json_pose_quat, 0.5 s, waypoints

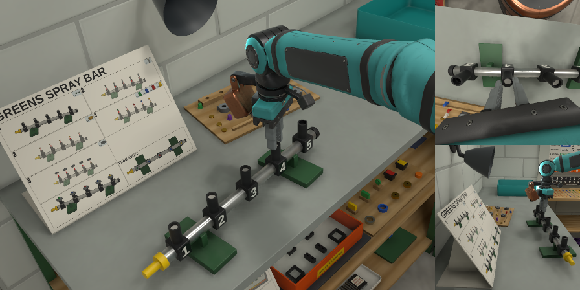R 582 -24 123, 0 0 -100, -53 85 0, 23. Base. Camera -133 447 782, 72 -33 -61, -49 -87 -10
{"arm": {"position": [0.582, -0.024, 0.123], "rotation": [0.001, 0.274, -0.962, -0.001], "gripper": 0.023}, "base": [0.000, 0.000, 0.000]}

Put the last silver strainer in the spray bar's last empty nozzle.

{"arm": {"position": [0.641, -0.057, 0.130], "rotation": [0.000, 0.274, -0.962, 0.003], "gripper": 0.027}}
